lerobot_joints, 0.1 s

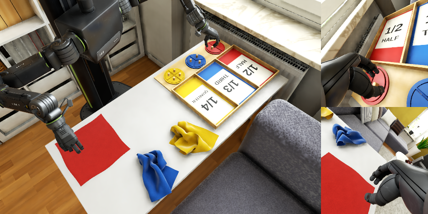R joints 97 117 -86 126 74 -68 34, 342 -502 132, 0 0 -100, 93 -37 0, 28, tips 12 19 104, 20 59 106, 5 59 106, -8 34 55, -18 32 50. L joints 110 64 -120 108 55 -69 86, 549 348 68, 2 1 -100, -85 -53 -2, 28, tips 12 -19 105, 20 -60 105, 5 -60 105, -9 -34 56, -18 -33 50. Torso joints 511. Base. Camera 853 -665 926, -32 48 -81, 87 50 -5
{"right_j1.pos": 96.8, "right_j2.pos": 116.7, "right_j3.pos": -86.4, "right_j4.pos": 126.2, "right_j5.pos": 73.5, "right_j6.pos": -68.2, "right_j7.pos": 33.8, "right_grip.pos": 35, "right_thumb_x.pos": 12.3, "right_thumb_y.pos": 19.0, "right_thumb_z.pos": 104.5, "right_index_x.pos": 20.2, "right_index_y.pos": 59.5, "right_index_z.pos": 105.6, "right_middle_x.pos": 5.5, "right_middle_y.pos": 59.4, "right_middle_z.pos": 105.6, "right_ring_x.pos": -8.1, "right_ring_y.pos": 33.7, "right_ring_z.pos": 55.5, "right_little_x.pos": -17.6, "right_little_y.pos": 32.5, "right_little_z.pos": 50.2, "left_j1.pos": 109.7, "left_j2.pos": 63.5, "left_j3.pos": -119.5, "left_j4.pos": 108.0, "left_j5.pos": 55.4, "left_j6.pos": -69.0, "left_j7.pos": 86.3, "left_grip.pos": 35, "left_thumb_x.pos": 12.2, "left_thumb_y.pos": -19.3, "left_thumb_z.pos": 104.7, "left_index_x.pos": 20.2, "left_index_y.pos": -59.8, "left_index_z.pos": 105.4, "left_middle_x.pos": 5.5, "left_middle_y.pos": -59.9, "left_middle_z.pos": 105.2, "left_ring_x.pos": -8.7, "left_ring_y.pos": -33.7, "left_ring_z.pos": 55.7, "left_little_x.pos": -18.0, "left_little_y.pos": -32.5, "left_little_z.pos": 49.6, "t1.pos": 510.5, "forward.pos": 0.0, "left.pos": 0.0, "turn_left.pos": 0.0}

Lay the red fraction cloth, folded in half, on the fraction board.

{"right_j1.pos": 96.4, "right_j2.pos": 114.4, "right_j3.pos": -86.2, "right_j4.pos": 127.4, "right_j5.pos": 72.7, "right_j6.pos": -68.8, "right_j7.pos": 36.4, "right_grip.pos": 35, "right_thumb_x.pos": 12.4, "right_thumb_y.pos": 19.4, "right_thumb_z.pos": 104.5, "right_index_x.pos": 20.2, "right_index_y.pos": 59.5, "right_index_z.pos": 105.6, "right_middle_x.pos": 5.4, "right_middle_y.pos": 59.3, "right_middle_z.pos": 105.6, "right_ring_x.pos": -8.1, "right_ring_y.pos": 33.8, "right_ring_z.pos": 55.2, "right_little_x.pos": -17.4, "right_little_y.pos": 32.5, "right_little_z.pos": 50.3, "left_j1.pos": 109.7, "left_j2.pos": 63.5, "left_j3.pos": -119.5, "left_j4.pos": 108.0, "left_j5.pos": 55.4, "left_j6.pos": -69.0, "left_j7.pos": 86.3, "left_grip.pos": 34, "left_thumb_x.pos": 12.2, "left_thumb_y.pos": -19.3, "left_thumb_z.pos": 104.7, "left_index_x.pos": 20.2, "left_index_y.pos": -59.2, "left_index_z.pos": 105.4, "left_middle_x.pos": 5.5, "left_middle_y.pos": -60.4, "left_middle_z.pos": 105.6, "left_ring_x.pos": -8.8, "left_ring_y.pos": -33.7, "left_ring_z.pos": 55.1, "left_little_x.pos": -17.7, "left_little_y.pos": -32.6, "left_little_z.pos": 49.7, "t1.pos": 510.5, "forward.pos": -3.5, "left.pos": -7.2, "turn_left.pos": -0.4}
